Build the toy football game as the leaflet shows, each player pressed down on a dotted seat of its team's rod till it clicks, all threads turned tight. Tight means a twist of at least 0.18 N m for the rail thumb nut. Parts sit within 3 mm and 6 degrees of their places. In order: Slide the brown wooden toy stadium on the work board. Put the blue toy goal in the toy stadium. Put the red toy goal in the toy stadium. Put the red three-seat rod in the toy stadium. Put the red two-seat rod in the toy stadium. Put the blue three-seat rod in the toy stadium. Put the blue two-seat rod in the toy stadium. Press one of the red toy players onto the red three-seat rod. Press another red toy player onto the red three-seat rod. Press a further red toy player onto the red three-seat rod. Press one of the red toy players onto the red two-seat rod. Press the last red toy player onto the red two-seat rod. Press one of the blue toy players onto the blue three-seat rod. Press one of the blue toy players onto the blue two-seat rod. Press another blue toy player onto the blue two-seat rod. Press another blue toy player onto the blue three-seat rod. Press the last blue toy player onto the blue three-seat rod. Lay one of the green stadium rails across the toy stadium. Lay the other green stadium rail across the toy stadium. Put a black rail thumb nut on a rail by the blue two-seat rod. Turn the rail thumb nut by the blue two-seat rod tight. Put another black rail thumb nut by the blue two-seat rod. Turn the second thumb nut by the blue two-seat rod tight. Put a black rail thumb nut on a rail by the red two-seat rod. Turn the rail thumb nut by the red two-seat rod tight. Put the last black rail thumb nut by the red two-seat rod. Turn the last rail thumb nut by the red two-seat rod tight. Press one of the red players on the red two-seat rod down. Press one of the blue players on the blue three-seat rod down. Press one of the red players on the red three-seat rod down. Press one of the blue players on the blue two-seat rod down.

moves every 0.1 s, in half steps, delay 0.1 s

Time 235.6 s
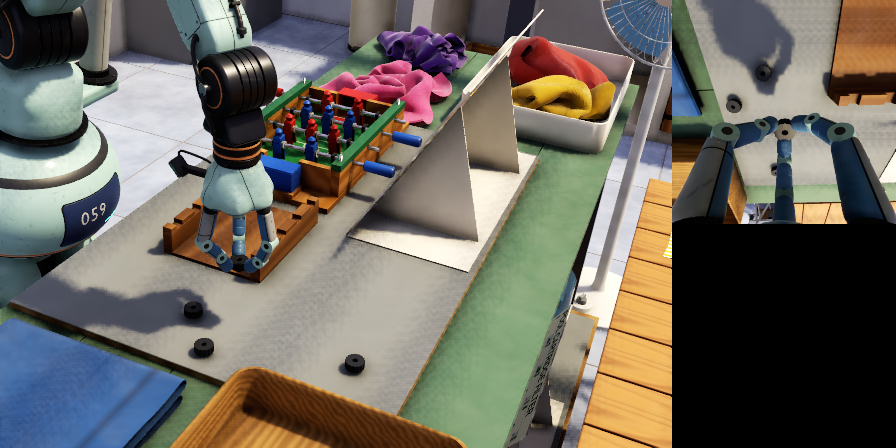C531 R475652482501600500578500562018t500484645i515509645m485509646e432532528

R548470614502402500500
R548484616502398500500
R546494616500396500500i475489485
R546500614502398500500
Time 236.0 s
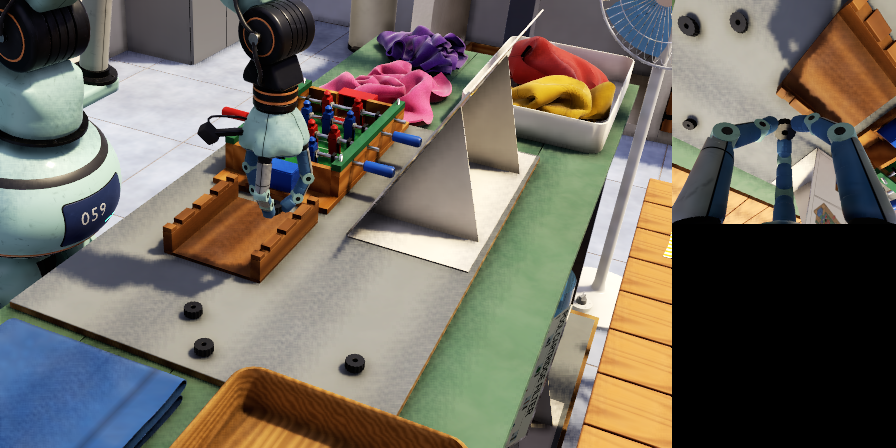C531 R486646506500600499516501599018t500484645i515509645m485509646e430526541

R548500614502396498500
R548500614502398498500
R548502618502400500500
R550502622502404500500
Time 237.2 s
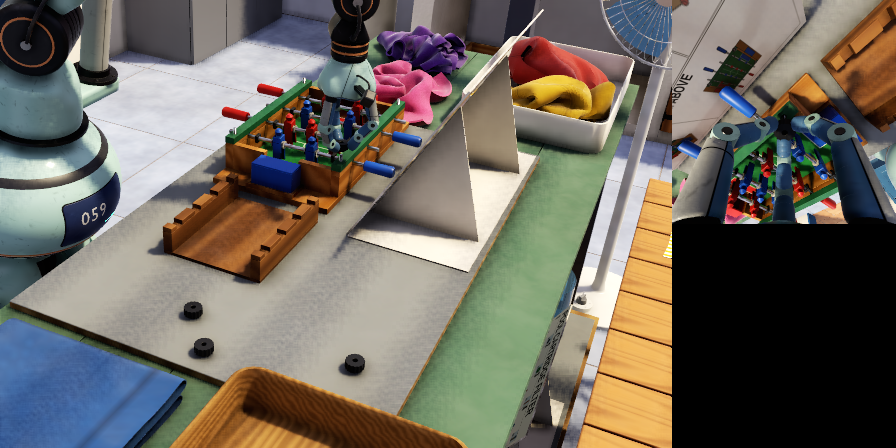C531 R510650566499600500401499515018t500484645i515509645m485509646e444531561

hold
hold
R502502498504500504500
R502506496508500507500
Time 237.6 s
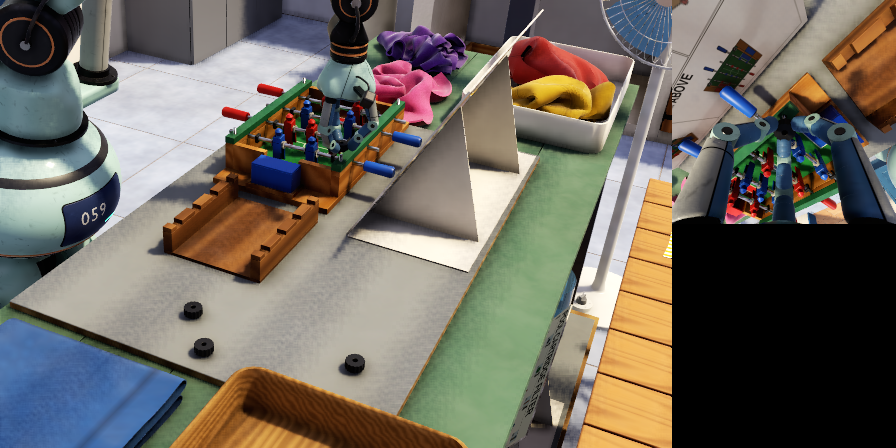C531 R510650566500600501401499515018t500484645i515509645m485509646e444531560

R502510496
R502512498
R500512500
R500510502
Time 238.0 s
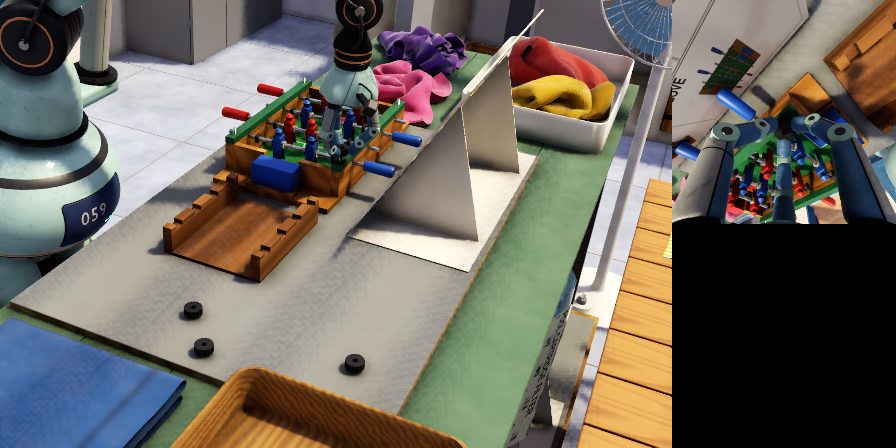C531 R510652566497600504401496515018t500484645i515509645m485509646e446533559

hold
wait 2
R500502500
R500504498
R500506498
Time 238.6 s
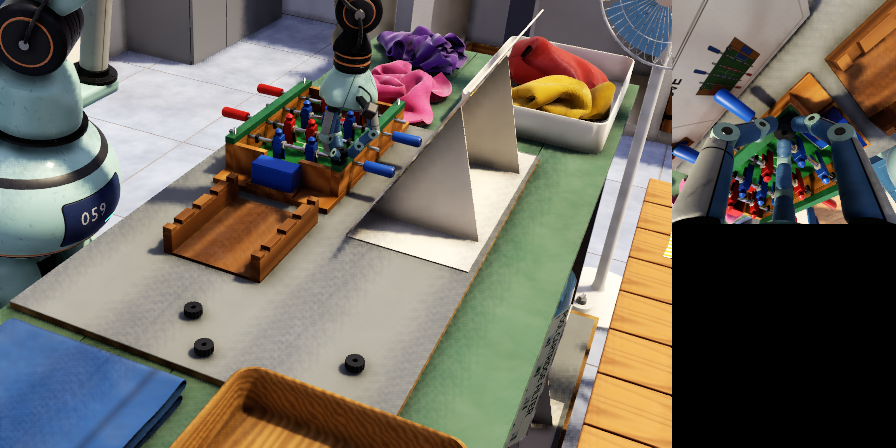C531 R510654566497600504401497515018t500484645i515509645m485509646e447533560

R500504500500504500500t499518491i476489486m527484481
R500504500500522502500
R500504500500548504500
R500504498498578504500
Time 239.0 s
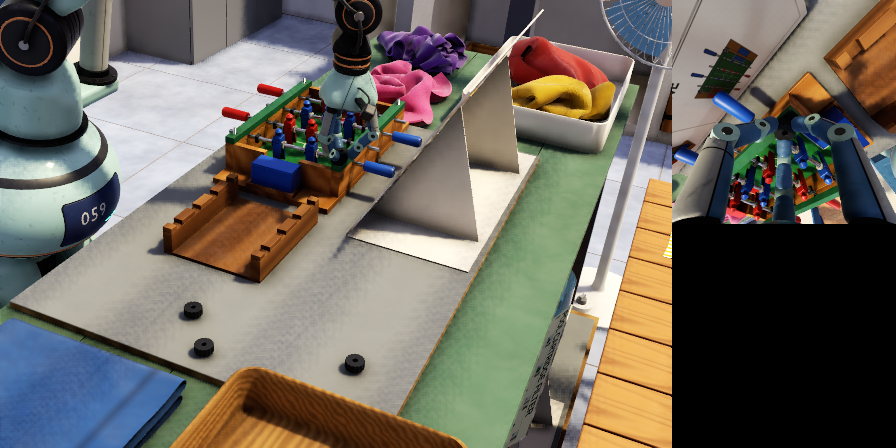C531 R510654566497600504404496526018t500484645i515510645m485509646e447533559

R498504498496604504500
R498504500496616506500
R498504500498618506500
R498504500498616506500
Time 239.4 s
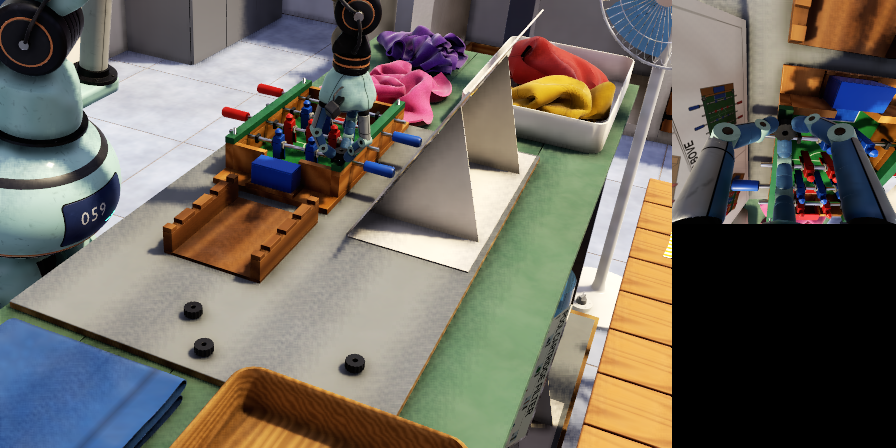C531 R510654566497600504449495586018t500484645i515510646m485510646e447533559

R498504500498618506500
R498504500496618506500
R498504502496618506500
R500504502498618506500t499517491i475489484
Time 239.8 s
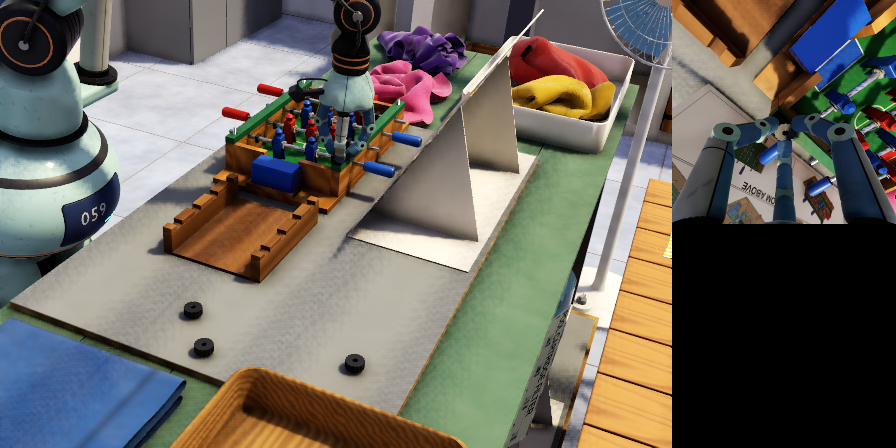C531 R510654566497600504522497598018t500484645i515510646m485510646e447533559

R500504502498620506500
R500504502498618506500
R500504502498616506500
R500504502498616506500
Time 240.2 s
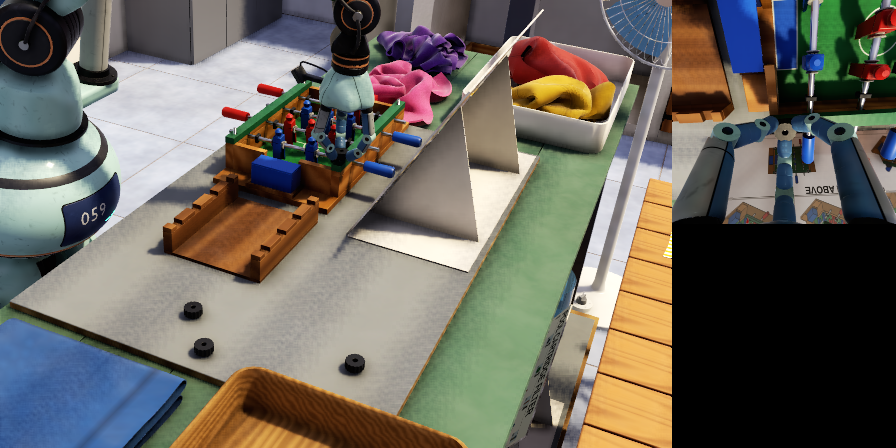C531 R510654566497600504589501546018t500484646i515509646m485509646e447533560

R502504502498616506500
R502504500498618506500
R502504500498618506500
R502504500496616506500t499518490i475491485
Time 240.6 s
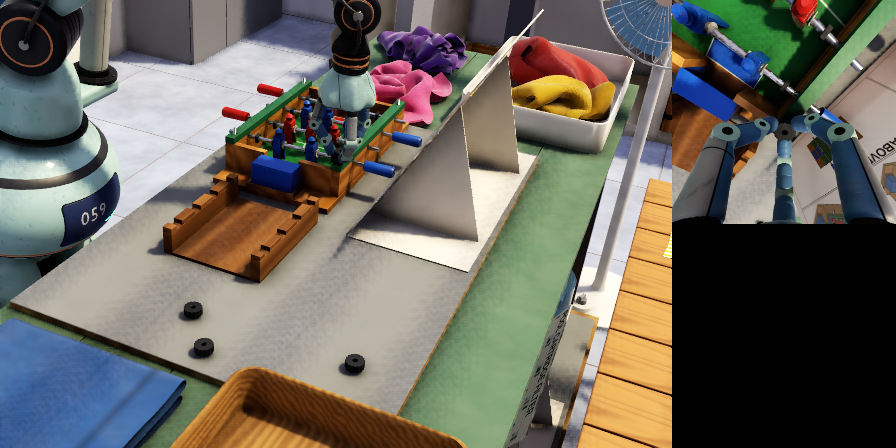C531 R510654566497600504592504461018t500484646i515509645m485509646e447533560

R502504500496618506500
R502504500498618504500
R502504500498618504500
R502504500498618506500
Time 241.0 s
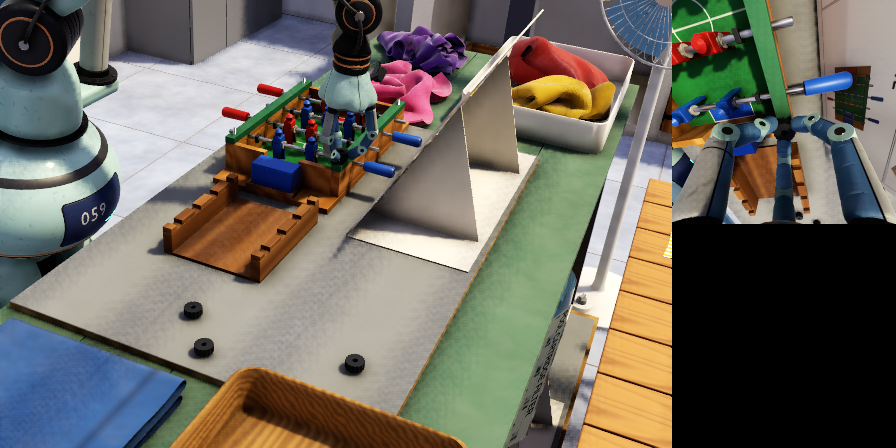C531 R510654566497600504531505405018t500483646i515509645m485509646e447533560

R502504500496616506500
R502502498496618506500
R500502498498618504500
R500504498498618504500
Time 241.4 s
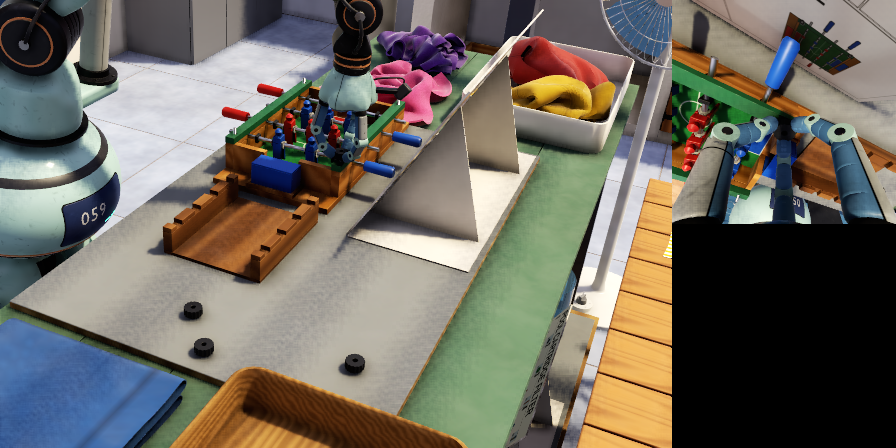C531 R510654566497600504447501415018t500484646i514509645m484509646e447534560

R500504498496610506500
R500502500498570504500t499518490i477490487
R500502500
R500502500500504500500
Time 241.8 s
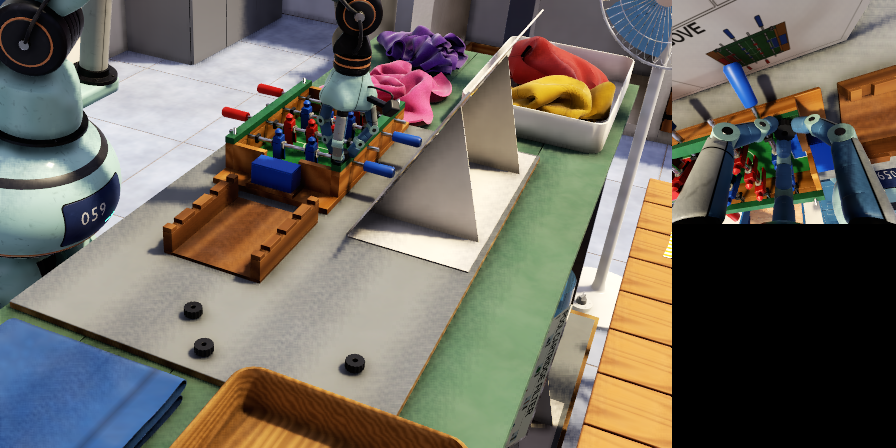C531 R510654566497600504404498473018t500484645i514510645m484509646e447533560

hold
Rt499514494i482492491m521488487
R500504500500498502500t500505498i493497497m508495496
R500504500500492500500t500499500i501500500m499500500
R500504500500474500500t500497500i503501500m498501500
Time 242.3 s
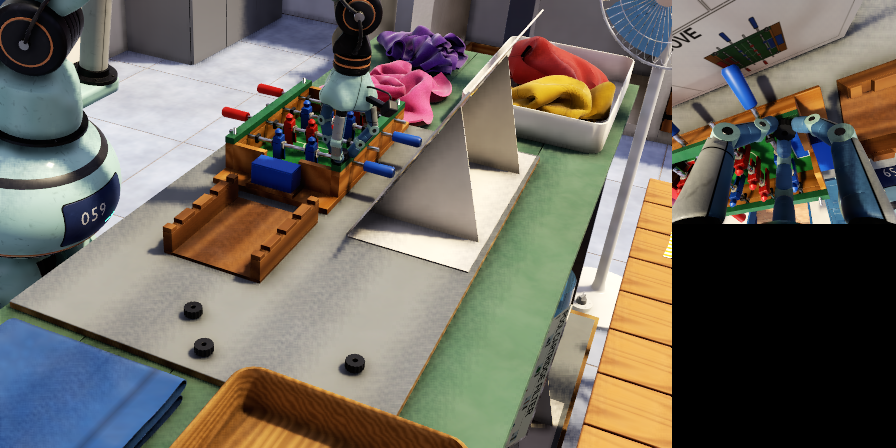C531 R510654566497600504404498473020t500483646i515510645m484509646e447534560

R500502500502452498500t500496500i503502500m497502500
R500502500502422496500
R498502500502398496500i501500500
R498500500502388496500
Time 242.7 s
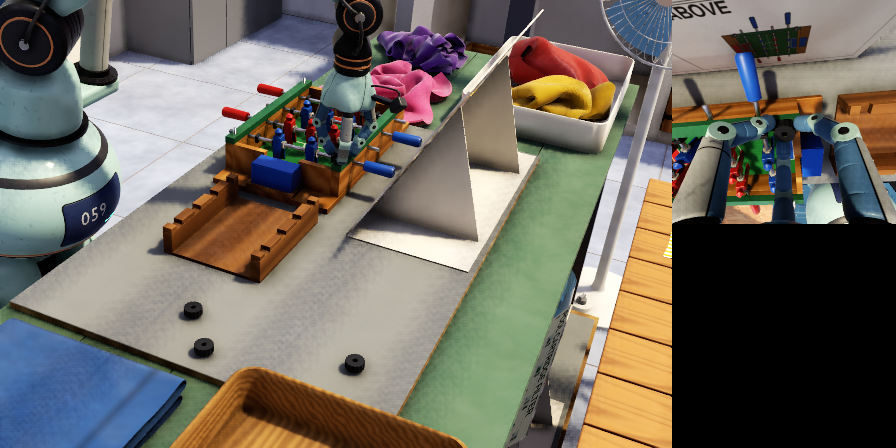C531 R510655566497600504419500441027t500480646i518512645m480511647e447534560

R500500500504388494500t500498500i501500500
R500500500504386494500i502500501m499500500
R500500500504386496500t500498501
R500500500504384496500
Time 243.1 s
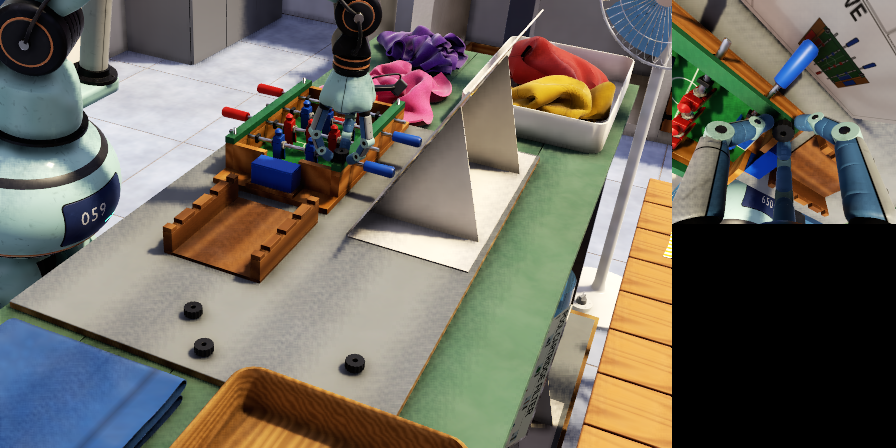C531 R510655566497600504489504401029t500478646i519512646m480512647e447534560

R500500500504384494500
R498500500502384494500t500499500
R500500500502386494500i501500500
R500500500504386496500
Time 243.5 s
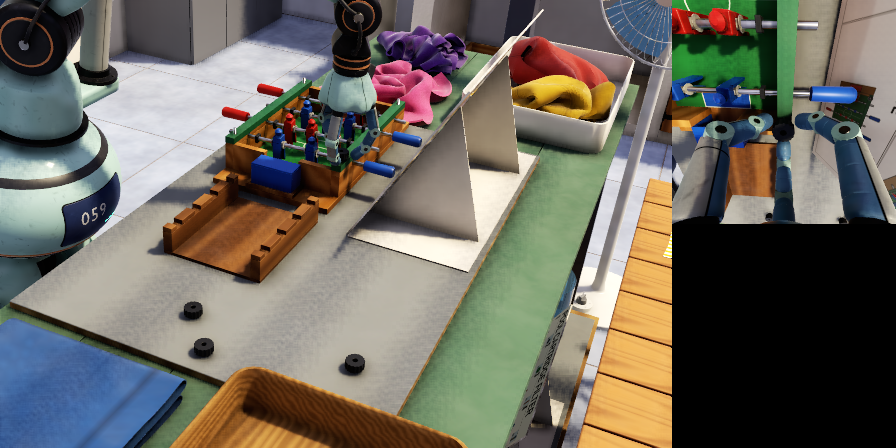C531 R510655566497600504569505428031t500477647i520511646m479511647e447533560

R500500500504386496500
R500500500502386494500
R500500500502386494500
R500500500502386496500
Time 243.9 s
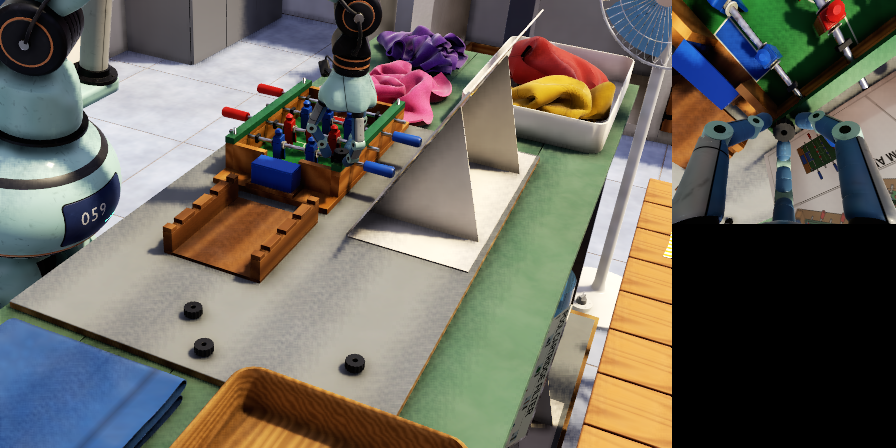C531 R510655566497600504600503505032t500476647i521511646m479511647e447533560

R500500500504386496500
R500500500504384496500
R500500500502386494500
R500500500502386494500
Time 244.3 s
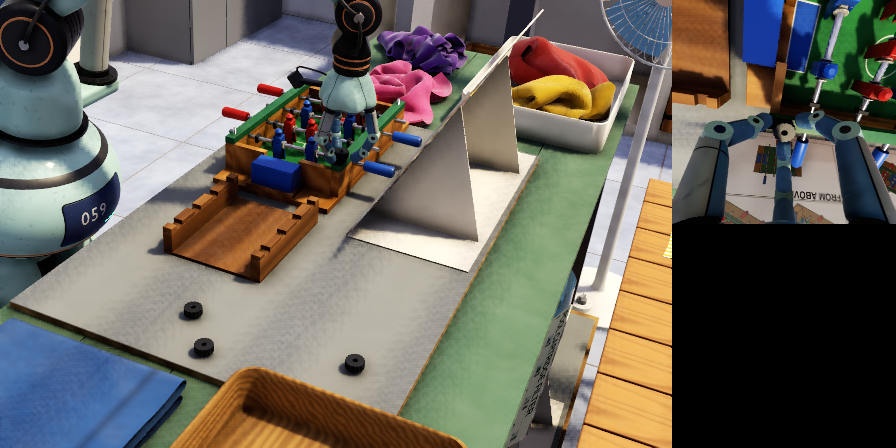C531 R510655566496600504561499579032t500476647i521511646m479511647e447534560

R500500500504386494500
R500500500504384496500
R500500500502384496500
R500500500502386494500
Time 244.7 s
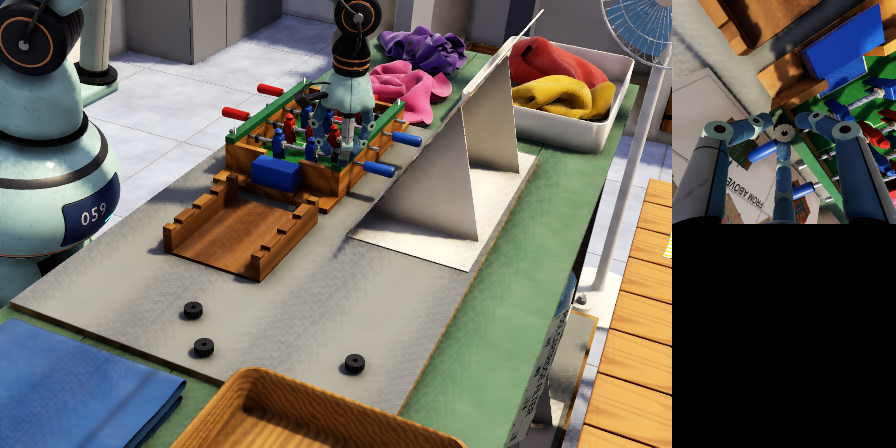C531 R510655566497600504480495598032t500476647i521511646m479511647e447534559

R500500500504386494500
R500500500504384494500
R500500500502394494500
R500500500500434496500
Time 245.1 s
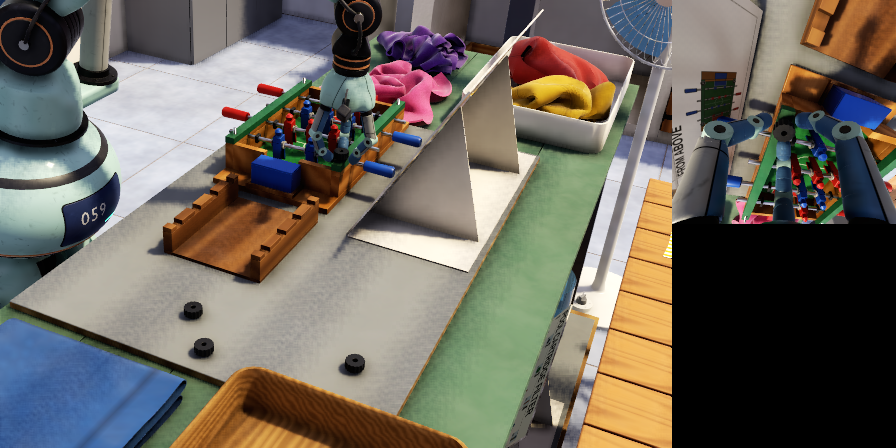C531 R510655566497600504408495539032t500476647i521511646m479511647e447533560

R500500500500476500500
hold
R500500500500500500500
Rt500505500i496498500m505498500
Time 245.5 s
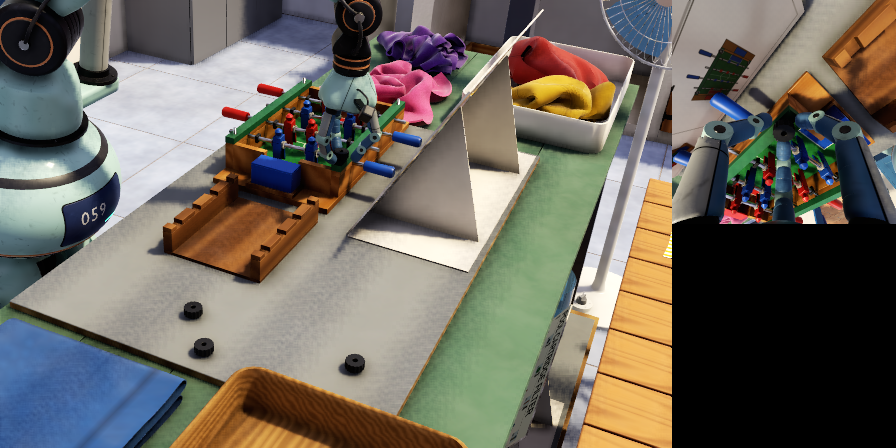C531 R510655566497600504402496520032t500476647i521511646m479511647e447534560

R500502502496502496500
R500502502492504493500t500505500i496498500m505498500
R500500502494506496500t500502499i498499499m503498499
R500500500498510498500t500507497i491495496m509494495
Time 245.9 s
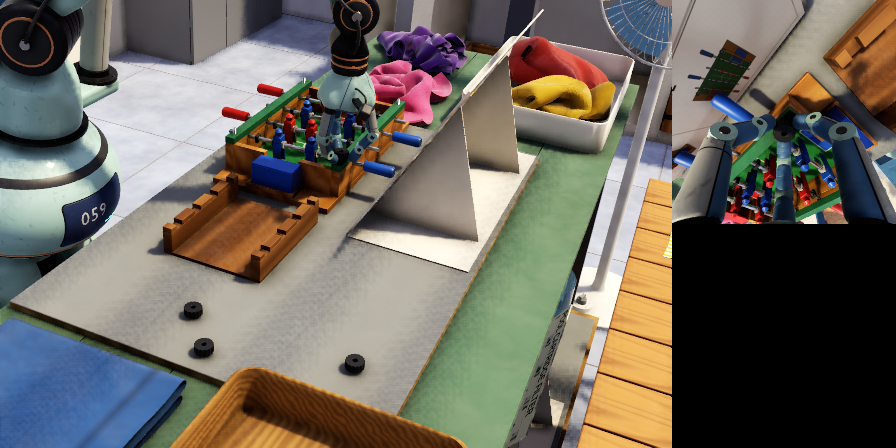C531 R510655566499600501402499521024t500481647i518510647m483510647e446533560

R500500500500528500500t500510495i486492493m514492492
R500498500500552500500i487493493
R500498500500580500500t500510495i487493493m513492493
R500498498500602500500i486494493
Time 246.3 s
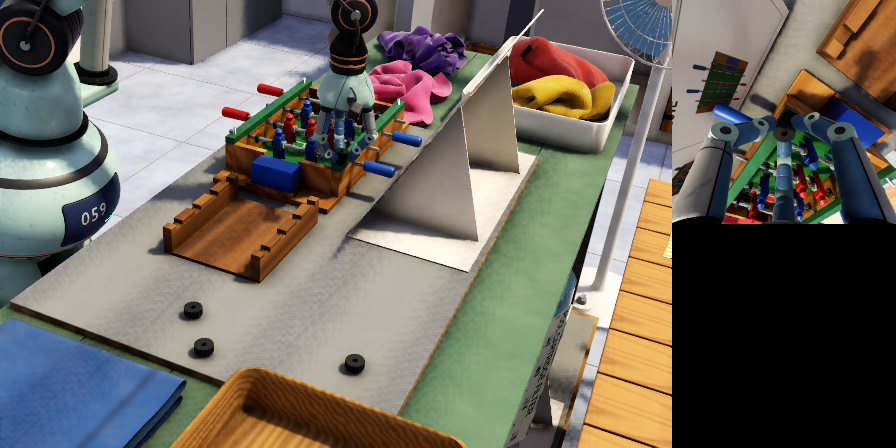C531 R510655566500600500409500542020t500482646i516508646m485509646e446533561

R500498498500612500500t500512494i484492491m515491491
R500498500500614500500t500513494i482491490m517490490
R498498500500614500500t500515493i480489488m519488488
R498498500502614500500
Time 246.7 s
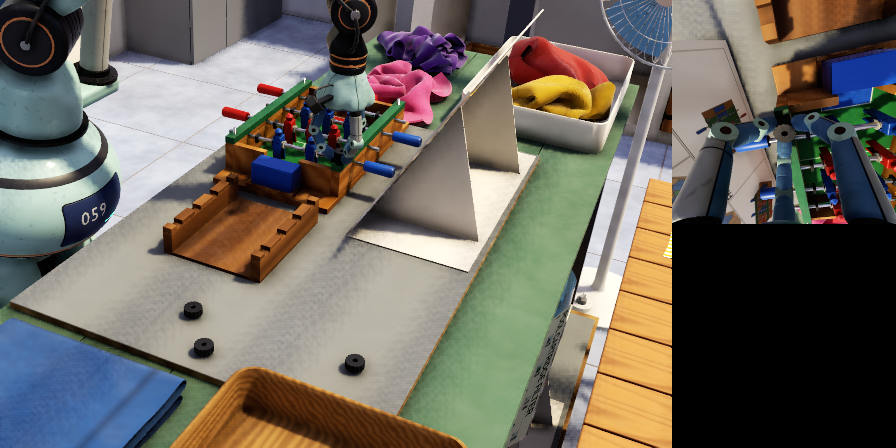C531 R510655566501600500467500595019t500483645i516508646m485509646e446533561

R500498500502614500500i480490488m519489488
R500498500500614502500
R500498500500612502500
R500498502500614500500t500514493m518490489
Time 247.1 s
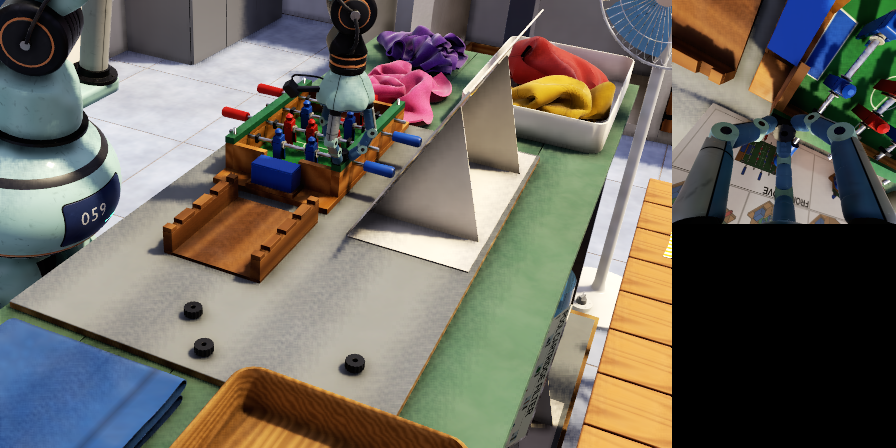C531 R510655566500600500550500587019t500483646i516508646m485508646e446533561

R500498502502614500500
R500498502502614500500i481491489
R500498502500614500500
R500498502500616500500
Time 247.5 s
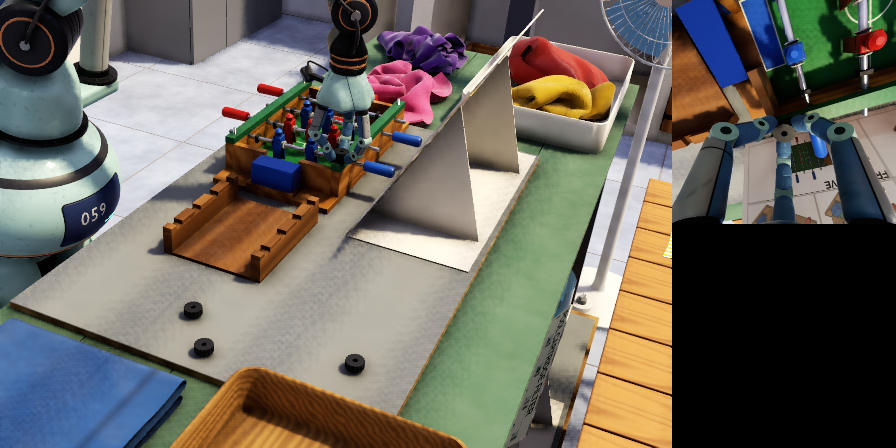C531 R510655566500600500600500509019t500483646i516508645m485508646e446533561

R500498502500614500500
R502498500500612500500
R502498500500612500500
R502496502500614498500
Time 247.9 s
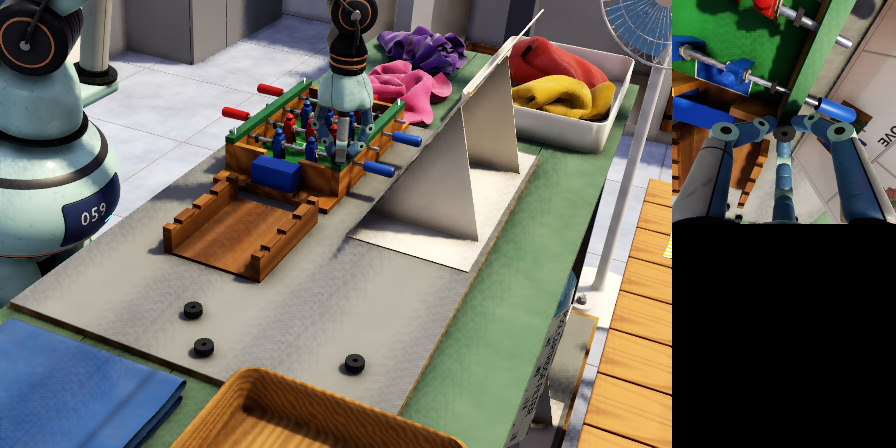C531 R510655566500600500579500439019t500483646i516509645m485508646e446533561

R502496500500616498500
R502498500500614500500
R502498500500614500500
R502496500500614500500
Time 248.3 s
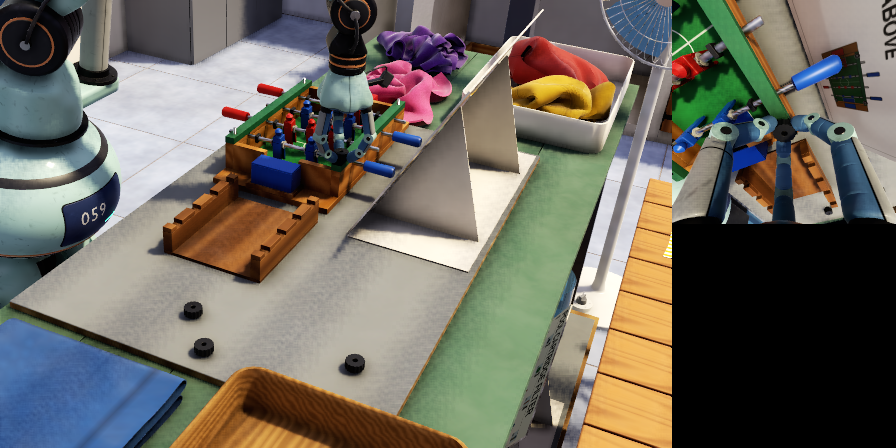C531 R510655566500600500506500400019t500483646i516509645m485508646e446533561

R502496500500614498500
R502498500500614498500
R500496498500614500500
R500496498500602500500
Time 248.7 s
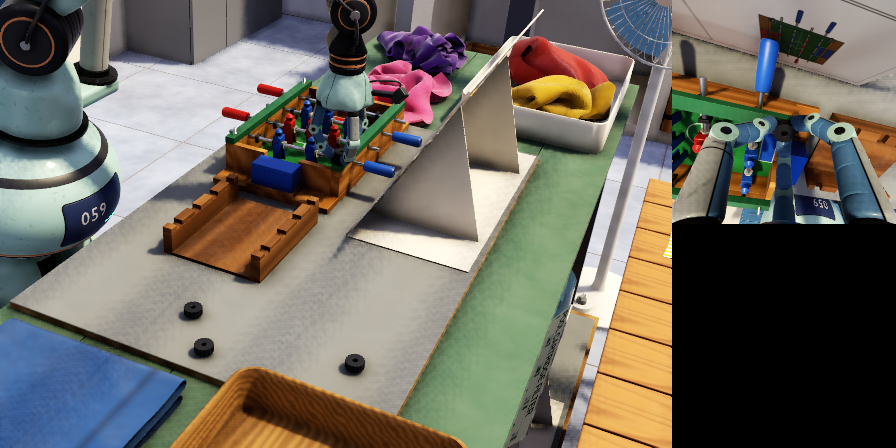C531 R510655566500600500421500438019t500483646i516509646m485508646e446533561

R500496498500562500500i482490489m518491490
R500496498500524500500
hold
hold
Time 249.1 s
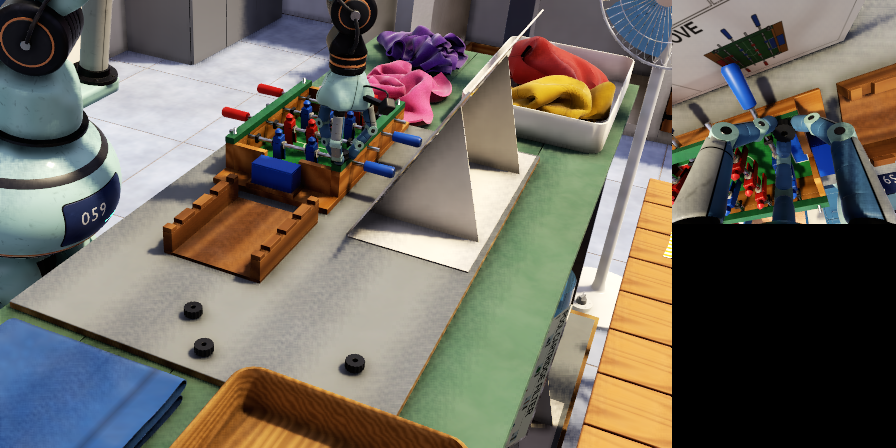C531 R510655566500600500404500472019t500483646i516509646m485508646e446533561

R500496498500496500500t500510495i486492492m514493492
R500496498500492500500t500504499i495497498m505498498
R500496498500474500500t500499500i501500500m499501500
R500496500500452500500t500497500i503501500m498502500
